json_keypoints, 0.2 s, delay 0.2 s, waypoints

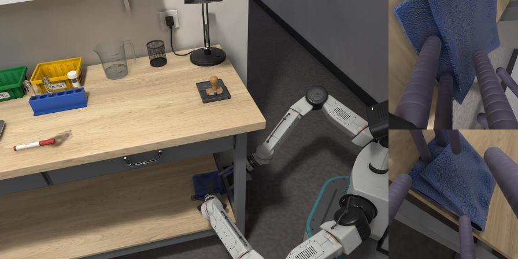R 683 148 323, 60 64 -49, 34 36 87, 91. L 723 234 274, 49 -67 -56, 33 -45 83, 43. Camera 97 1112 1605, 48 -61 -64, -83 -56 -9
{"right": {"points": [611.4, 71.1, 381.4, 664.2, 127.8, 274.2, 701.6, 167.3, 371.2]}, "left": {"points": [664.1, 314.9, 340.2, 733.1, 220.1, 299.7, 712.6, 248.4, 247.4]}}

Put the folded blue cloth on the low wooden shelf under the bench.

{"right": {"points": [640.3, 100.5, 361.4, 702.5, 162.4, 275.7, 721.7, 181.6, 318.7]}, "left": {"points": [664.1, 314.2, 338.3, 733.2, 219.6, 297.4, 712.2, 247.9, 245.1]}}
